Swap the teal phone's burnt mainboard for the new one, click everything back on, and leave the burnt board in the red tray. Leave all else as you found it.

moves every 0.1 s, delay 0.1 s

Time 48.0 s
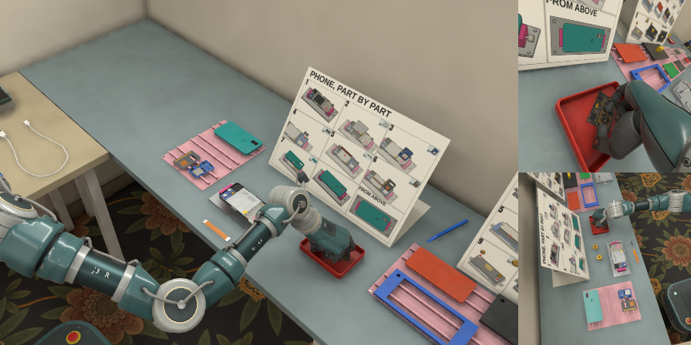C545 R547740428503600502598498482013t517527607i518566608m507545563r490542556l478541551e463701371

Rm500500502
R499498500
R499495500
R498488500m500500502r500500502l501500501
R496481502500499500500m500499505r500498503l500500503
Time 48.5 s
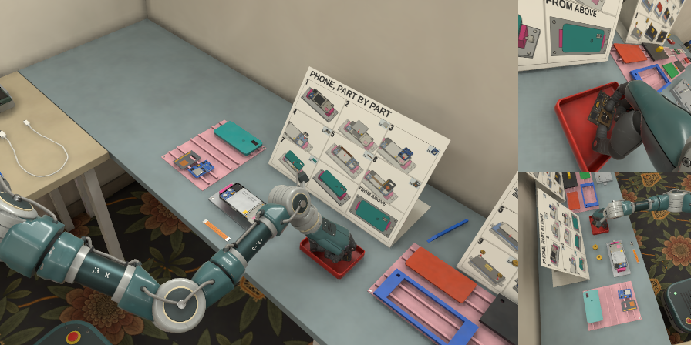C545 R547739428503600502598498482015t517526607i517569608m507544565r490541558l478540553e463700371

R489478508500497500500m500500506r500498503l500500503
R478481516500493500500m500500506r500499503l500500503
R467485524500490500500
R460488530500489500500r500500502l500500502
R457490532500489500500m500500501r500500502e499502501
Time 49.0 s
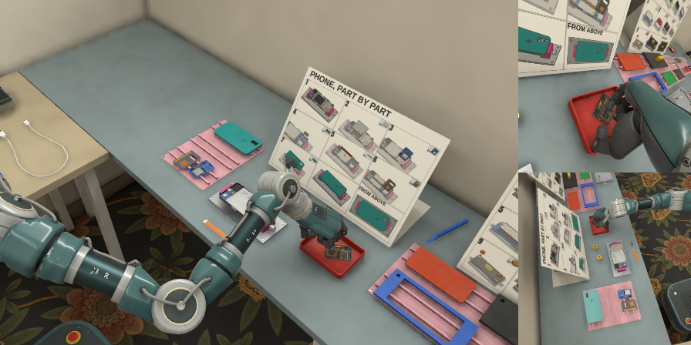C545 R539730434503600502600498491015t517526607i517569608m507544573r490539563l478540557e463699369

R456493533499488500500
R457495533499488500500r500501502l501499501
R456496534500488500500l501499501
R456497533500488500500
R456497533500488500500
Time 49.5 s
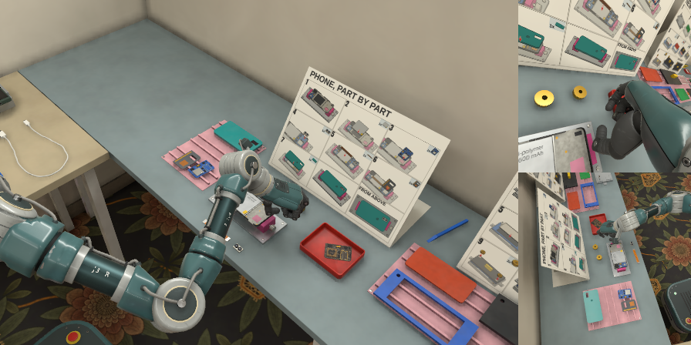C545 R518727451503600502599496511015t517526607i517569608m507544574r490540566l479540559e462702372

R457497532500488500500
R457498533500488500500e499507518
R456499533500488500500e499507520
R456500533500488500500e498508522
R456501533499488500500e496509524
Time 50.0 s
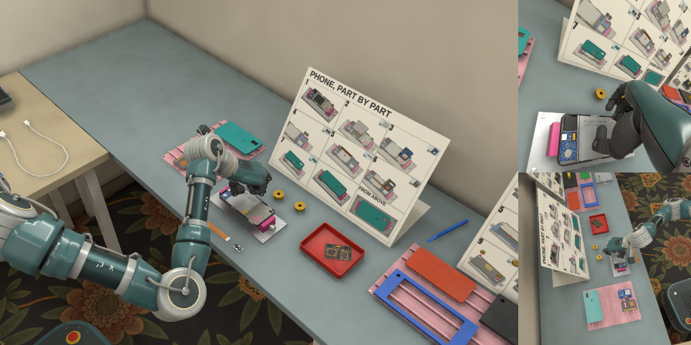C545 R496726468504600502595496532015t517526607i517569608m507544574r490540566l479539559e461706381

R457501533500488500500e495508526
R456503533500488500500e494508526
R457504532500488500500
R459505530500489500500
R464506527500490500500
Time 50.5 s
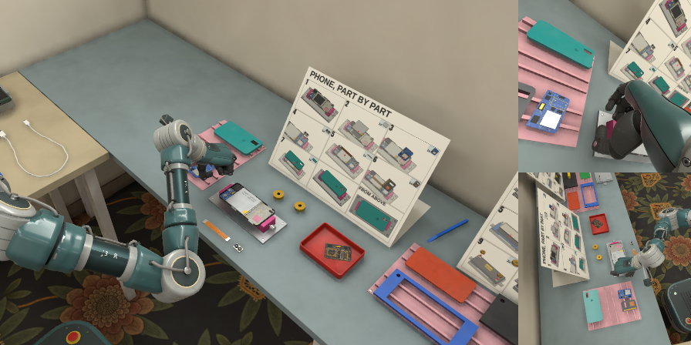C545 R474728486503600502586496552015t517526607i517569608m507544574r490540566l479539559e459711394

R471508521500492500500
R480511515500494500500
R488511508500496500500
R494508503
R498504500
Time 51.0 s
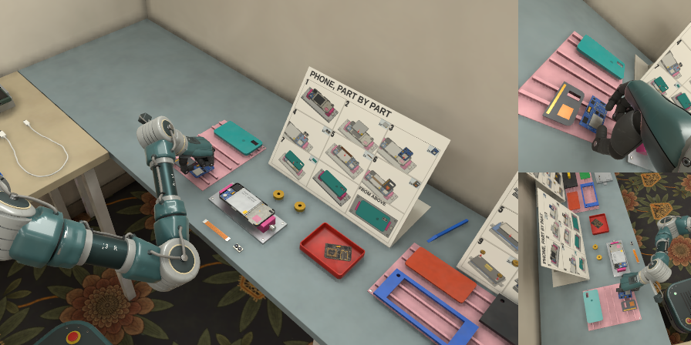C545 R461733496503600502578496562015t517526607i517569608m507544574r490540566l479539559e455714402

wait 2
R499499500
hold
R499502500
R499507500
R498511499
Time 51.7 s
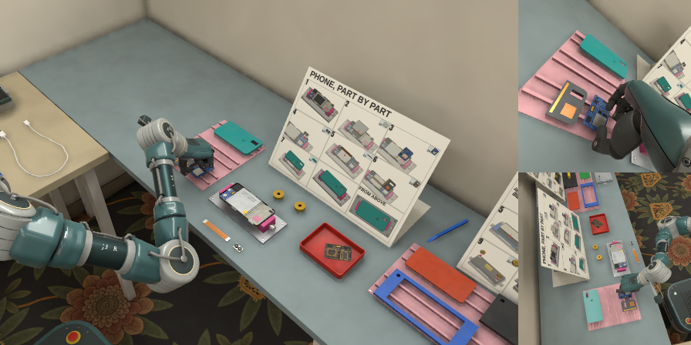C545 R461734496503600502578496563015t517526607i517569608m507544574r490540566l479539559e454715402

R498510499
R499506500
R499503500
hold
hold
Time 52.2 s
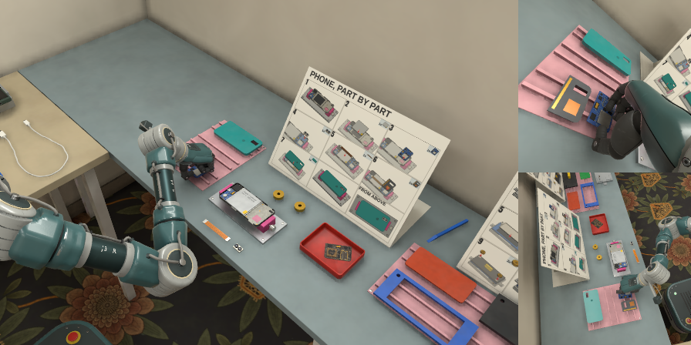C545 R461738496503600502578496563015t517526607i517569608m507544574r490540566l479539559e454716401

Ri500499500
hold
Rt500502500i500497500
Rt500505500i501495500
Ri500495500
Ri500495500
Rt500498500i500499500
Rt500500499i500497498r500500499
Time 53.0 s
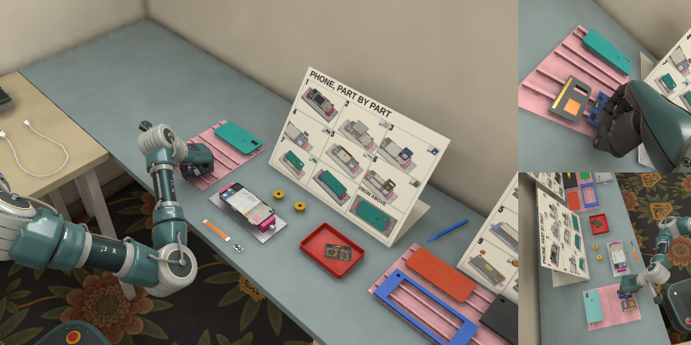C545 R461738496503600502578496563010t517529607i517564609m507544574r490540566l479539559e454716401

Rt501502498i501496497m500500497r500500497l500500498
Ri501497498
Rt500504499i501495499m500500497r500500497l500500497
R499499500i501494498m500500497r500500497
R499496500t500505498i501493497m500500497r500500497l501501498
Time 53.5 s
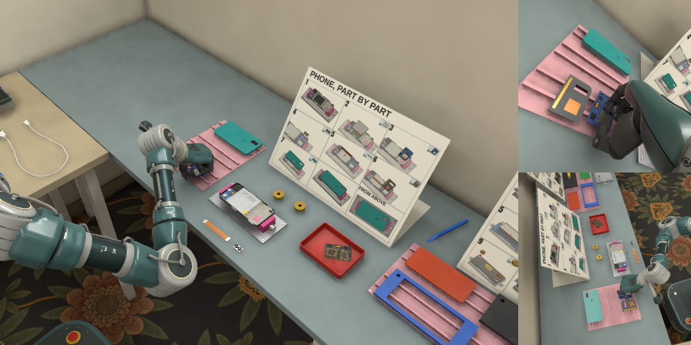C545 R461738496503600502578496563010t518529606i518564608m507544570r490540562l479540557e453717401

R499492500i501493497m500500497r500500497l501501498
R500485498
R504479495m500500497r500501497l500500498
R512477486500499500500e512487488
R521480476m500500497l500500498
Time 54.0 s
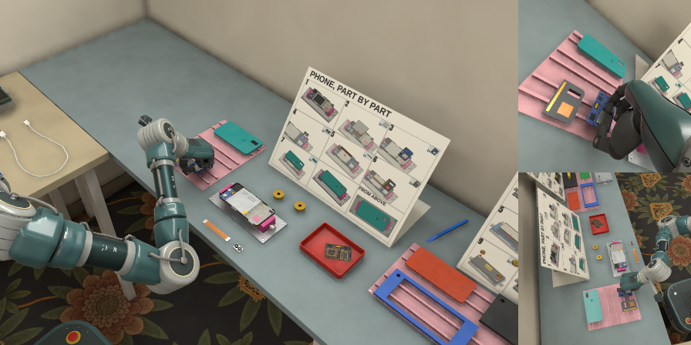C545 R463732494503600502578496563010t518529607i518564608m507544566r490540558l479540553e455715401

R528485468501498500500
R531489464501498501500m500501498r499501499l500501499
R533492462500498501500
R534494462500498501500
R533497462500498500500r500502499l500501499
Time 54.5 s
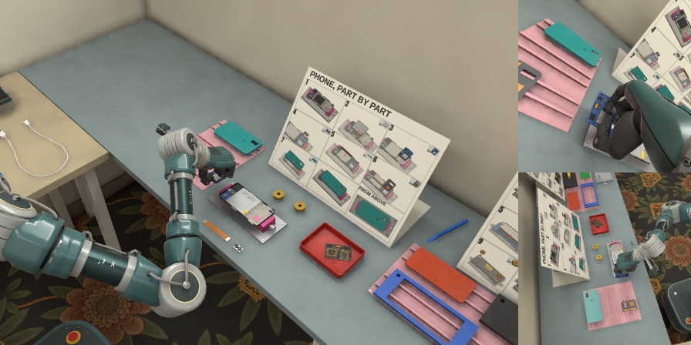C545 R478725477502600503576497565010t518529607i518564608m507545563r490541557l478541552e461708383

R533498461500498500500
R534500461501498501500
R534501462501498501500e499474457
R530503465500498500500
R525505471500498500500
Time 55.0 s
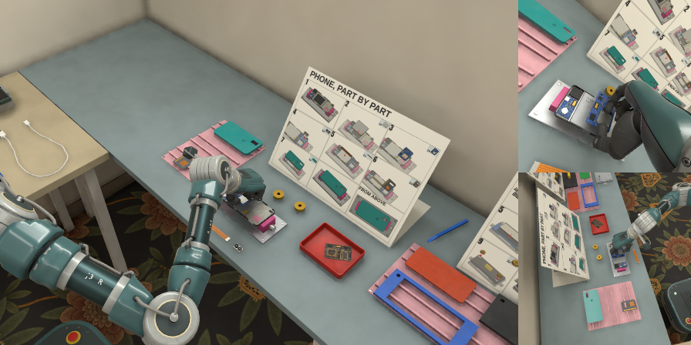C545 R496726457501600504573497568010t518529607i518564608m507545563r490543556l478542551e461697361

R517509480
R510511487
R503509494
R500506498
hold
